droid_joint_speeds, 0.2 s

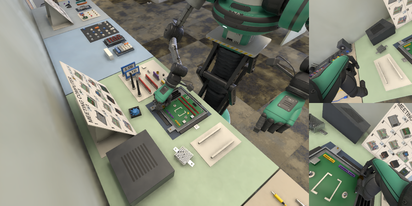R joints 28 21 -52 94 1 -74 61, 491 -59 14, 1 1 -100, 99 -14 1, 5, tips 18 32 106, 18 60 109, 7 45 63, -10 43 56, -22 41 51. L joints -6 57 12 129 49 -79 26, 414 329 214, 0 0 -100, -100 2 0, 24, tips 17 -20 107, 16 -74 108, 6 -44 74, -10 -40 66, -21 -39 59. Torso joints 382. Base. Camera 846 295 703, -39 -47 -79, -72 69 -5

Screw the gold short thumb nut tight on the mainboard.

[0.04, -0.18, -0.02, -0.12, -0.24, -0.37, 0.50, 1.00, 0.002, 0.022, -0.011, 0.006, -0.020, -0.015, 0.000, 0.000, 0.000, 0.000, 0.000, 0.000, 0.000, 0.000, 0.000, 0.01, 0.00, 0.00, 0.00, 0.01, -0.01, 0.00, 0.74, 0.000, 0.000, 0.000, 0.000, 0.000, 0.000, 0.000, 0.000, 0.000, 0.000, 0.000, 0.000, 0.000, 0.000, 0.000, -0.003, 0.000, 0.000, 0.00]
